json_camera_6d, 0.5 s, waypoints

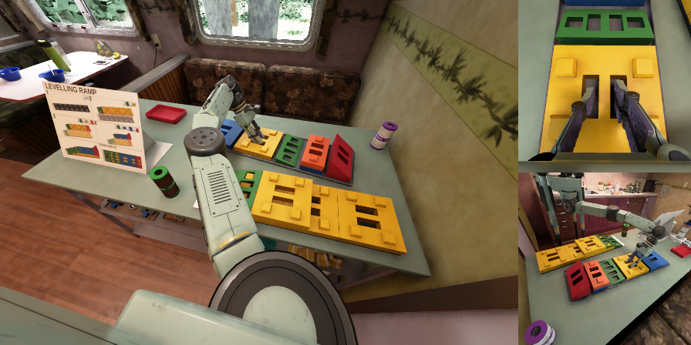R 0 -159 796, 50 69 51, -37 71 -60, 32. Base. Head 14 50. Camera 543, 0 -64 -77
{"arm": {"position": [0.000, -0.159, 0.796], "rotation": [0.780, -0.111, -0.616, -0.370, 0.711, -0.597], "gripper": 0.032}, "base": [0.000, 0.000, 0.000], "head": [0.243, 0.873]}

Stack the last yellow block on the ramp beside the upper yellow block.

{"arm": {"position": [-0.001, -0.158, 0.797], "rotation": [0.780, -0.115, -0.615, -0.367, 0.712, -0.599], "gripper": 0.000}, "base": [0.000, -0.001, 0.000], "head": [0.242, 0.873]}
